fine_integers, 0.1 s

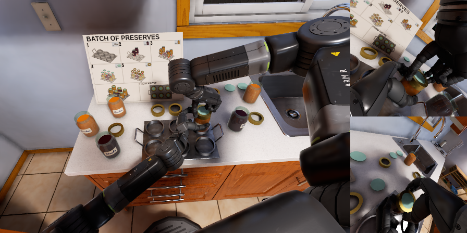R 418 -271 109, 0 0 -100, 6 -100 0, 58, tips 6 11 124, 26 83 125, 7 85 126, -10 43 56, -22 42 51. L 417 -266 69, 14 -95 -27, -99 -14 0, 63, tips 14 -8 124, 25 -85 125, 7 -86 126, -10 -43 56, -22 -42 51. Base. Head -20 50. Camera 65 -29 565, 61 -22 -76, -34 -94 0
41791,-27109,10877,31383,922,29,5779,567,1075,12373,2611,8252,12546,748,8456,12593,-1025,4288,5625,-2177,4171,5138,41680,-26607,6888,15298,-13266,11549,6276,1430,-761,12421,2470,-8506,12549,697,-8568,12617,-1030,-4306,5561,-2182,-4176,5081,0,0,0,-3507,8683

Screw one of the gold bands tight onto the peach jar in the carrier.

41701,-27166,11742,31397,768,7,6011,630,1044,12376,2611,8452,12546,748,8656,12593,-1061,4245,5573,-2135,4167,5137,41505,-25771,7157,15378,-13192,11636,6570,1430,-561,12421,2470,-8707,12549,697,-8768,12617,-1067,-4258,5598,-2136,-4173,5087,2,4,1,-3504,8683
